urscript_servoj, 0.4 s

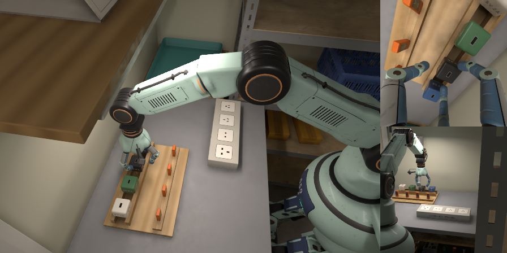R joints -1 51 63 0 58 0, 631 12 886, 1 0 -100, 100 1 1, 64, tips 0 -41 147, 34 20 146, -35 20 146. Torso joints 278. Base. Camera 398 439 1597, 9 -64 -76, -99 -17 2
servoj([-0.0171, 0.8900, 1.0946, -0.0006, 1.0141, 0.0028])
rq_move(140)
set_thumb([0.000, -0.041, 0.147])
set_index([0.034, 0.020, 0.146])
set_middle([-0.035, 0.020, 0.146])
set_torso([0.278])
set_base([0.000, 0.000, 0.0000])

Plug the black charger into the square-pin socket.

servoj([-0.0175, 0.9201, 1.0978, -0.0004, 0.9787, 0.0032])
rq_move(138)
set_thumb([0.000, -0.041, 0.146])
set_index([0.035, 0.021, 0.146])
set_middle([-0.035, 0.021, 0.146])
